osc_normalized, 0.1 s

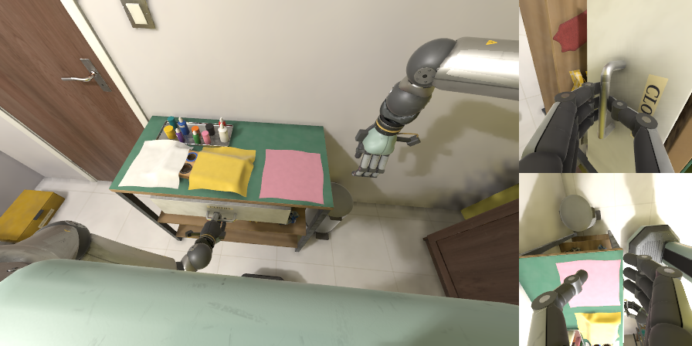R 518 -277 999, -1 0 -100, -100 1 1, 53, tips 0 -36 145, 23 34 146, 0 34 146, -23 34 146. L 413 206 684, 77 0 -64, 64 0 77, 0, tips 0 6 143, 23 -6 146, 0 -6 146, -23 -6 146. Base. Head 5 56. Camera 127 6 1489, 55 5 -83, 9 -100 0

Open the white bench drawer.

[0.000, 0.000, 0.000, 0.000, 0.000, 0.000, 0.17, 0.000, 0.000, 0.000, 0.000, 0.000, 0.000, 0.000, 0.000, 0.000, 0.000, 0.000, 0.000, -0.052, 0.002, 0.000, 0.000, 0.000, 0.000, 0.99, 0.000, 0.004, 0.009, 0.000, 0.000, 0.000, 0.000, 0.007, -0.002, 0.000, 0.006, -0.001, 0.000, 0.000, 0.000, 0.000, 0.000]
